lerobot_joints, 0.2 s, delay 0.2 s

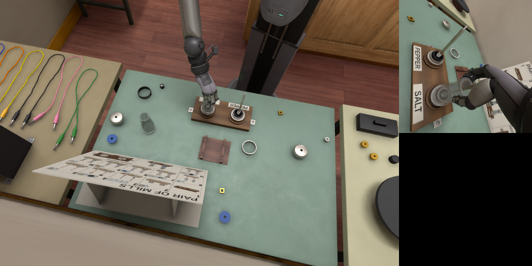R joints 128 28 26 104 -8 -14 -62, 503 -54 131, 2 1 -100, 50 87 2, 31, tips 12 14 104, 21 58 104, 5 58 103, -8 32 49. Torso joints 808. Base. Camera 943 168 897, -35 -21 -91, -54 84 2
{"j1.pos": 128.0, "j2.pos": 28.0, "j3.pos": 26.1, "j4.pos": 103.8, "j5.pos": -8.3, "j6.pos": -13.7, "j7.pos": -62.3, "grip.pos": 39, "thumb_x.pos": 11.9, "thumb_y.pos": 14.2, "thumb_z.pos": 103.9, "index_x.pos": 20.9, "index_y.pos": 57.7, "index_z.pos": 104.2, "middle_x.pos": 4.5, "middle_y.pos": 58.1, "middle_z.pos": 103.3, "ring_x.pos": -8.4, "ring_y.pos": 32.0, "ring_z.pos": 49.2, "t1.pos": 808.2, "forward.pos": 0.0, "left.pos": 0.0, "turn_left.pos": 0.0}

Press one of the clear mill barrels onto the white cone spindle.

{"j1.pos": 128.5, "j2.pos": 27.9, "j3.pos": 25.8, "j4.pos": 104.0, "j5.pos": -8.3, "j6.pos": -14.4, "j7.pos": -62.1, "grip.pos": 20, "thumb_x.pos": 15.7, "thumb_y.pos": 49.4, "thumb_z.pos": 91.4, "index_x.pos": 17.7, "index_y.pos": 41.9, "index_z.pos": 100.2, "middle_x.pos": 4.2, "middle_y.pos": 43.0, "middle_z.pos": 98.2, "ring_x.pos": -8.5, "ring_y.pos": 31.9, "ring_z.pos": 49.2, "t1.pos": 807.9, "forward.pos": -0.2, "left.pos": 0.1, "turn_left.pos": 0.0}
